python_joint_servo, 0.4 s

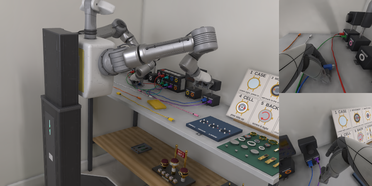R joints 102 78 -107 117 -133 52 -41, 646 -280 146, 40 42 -81, 72 -70 0, 22, tips 15 24 122, 17 77 124, 7 47 80, -11 44 71. L joints 97 41 -119 96 -112 86 18, 626 274 3, 56 15 -81, 27 -96 0, 0, tips 18 -39 122, 19 -61 124, 7 -47 78, -11 -44 69. Torso joints 635. Base. Camera -718 -1358 655, 60 73 -32, 78 -62 6
right.servo_j([1.776, 1.365, -1.871, 2.040, -2.319, 0.908, -0.723])
right.gripper.move(0.022)
right.move_thumb(0.015, 0.024, 0.122)
right.move_index(0.017, 0.077, 0.124)
right.move_middle(0.007, 0.047, 0.080)
right.move_ring(-0.011, 0.044, 0.071)
left.servo_j([1.686, 0.712, -2.082, 1.676, -1.958, 1.506, 0.314])
left.gripper.move(0.000)
left.move_thumb(0.018, -0.039, 0.122)
left.move_index(0.019, -0.061, 0.124)
left.move_middle(0.007, -0.047, 0.078)
left.move_ring(-0.011, -0.044, 0.069)
torso.move(0.635)
base.move(0.000, 0.000, 0.000)

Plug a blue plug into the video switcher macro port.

left.servo_j([1.707, 0.727, -2.077, 1.691, -1.947, 1.515, 0.303])
left.move_thumb(0.019, -0.044, 0.121)
left.move_index(0.020, -0.056, 0.122)
left.move_middle(0.007, -0.047, 0.073)
left.move_ring(-0.011, -0.044, 0.065)
